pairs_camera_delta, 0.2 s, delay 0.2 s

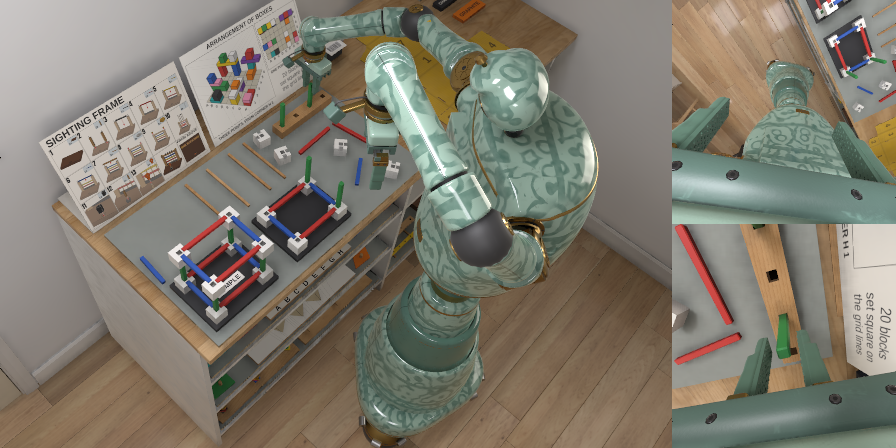R -76 -417 2058, -9 55 83, -72 -61 33, 28. L 66 -121 1217, -8 55 83, -5 -84 55, 110. Base. Camera 1612, 9 -55 -83

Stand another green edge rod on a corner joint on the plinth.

R: position x=-3 y=+18 z=+25 rotation rx=+0.1 ry=-0.1 rz=+0.1
